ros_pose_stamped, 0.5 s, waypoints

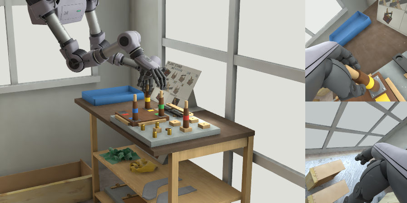R 586 -210 1235, 0 0 -100, 100 0 0, 96, tips 15 -12 123, 26 105 124, 5 106 125, -16 106 122, -40 102 103. L 281 504 1007, 0 0 -100, 75 -66 0, 34, tips 15 -22 124, 23 -71 125, 5 -71 125, -11 -40 66, -27 -38 59. Base. Camera 1322 -2083 1716, -35 90 -27, 93 36 0
right_pose: {position: {x: 0.5862, y: -0.2098, z: 1.2351}, orientation: {x: -0.707, y: -0.707, z: 0.000, w: 0.000}}
right_gripper: {position: 0.0960}
right_thumb: {thumb_x: 0.0150, thumb_y: -0.0120, thumb_z: 0.1231}
right_index: {index_x: 0.0259, index_y: 0.1054, index_z: 0.1244}
right_middle: {middle_x: 0.0050, middle_y: 0.1063, middle_z: 0.1253}
right_ring: {ring_x: -0.0161, ring_y: 0.1062, ring_z: 0.1217}
right_little: {little_x: -0.0397, little_y: 0.1020, little_z: 0.1032}
left_pose: {position: {x: 0.2809, y: 0.5036, z: 1.0075}, orientation: {x: 0.910, y: 0.414, z: -0.002, w: 0.001}}
left_gripper: {position: 0.0339}
left_thumb: {thumb_x: 0.0148, thumb_y: -0.0221, thumb_z: 0.1240}
left_index: {index_x: 0.0226, index_y: -0.0710, index_z: 0.1255}
left_middle: {middle_x: 0.0050, middle_y: -0.0710, middle_z: 0.1253}
left_ring: {ring_x: -0.0113, ring_y: -0.0398, ring_z: 0.0656}
left_little: {little_x: -0.0271, little_y: -0.0380, little_z: 0.0591}
base: {forward: 0.0000, left: 0.0000, turn_left: 0.000}

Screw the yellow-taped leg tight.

right_pose: {position: {x: 0.5863, y: -0.2099, z: 1.2351}, orientation: {x: -0.707, y: -0.707, z: 0.000, w: 0.000}}
left_pose: {position: {x: 0.2808, y: 0.5036, z: 1.0075}, orientation: {x: 0.916, y: 0.400, z: -0.003, w: 0.000}}
left_gripper: {position: 0.0091}
left_thumb: {thumb_x: 0.0152, thumb_y: -0.0283, thumb_z: 0.1237}
left_index: {index_x: 0.0215, index_y: -0.0635, index_z: 0.1255}
left_middle: {middle_x: 0.0050, middle_y: -0.0625, middle_z: 0.1253}
left_ring: {ring_x: -0.0115, ring_y: -0.0399, ring_z: 0.0653}
left_little: {little_x: -0.0272, little_y: -0.0380, little_z: 0.0592}
base: {forward: 0.0001, left: -0.0001, turn_left: 0.000}
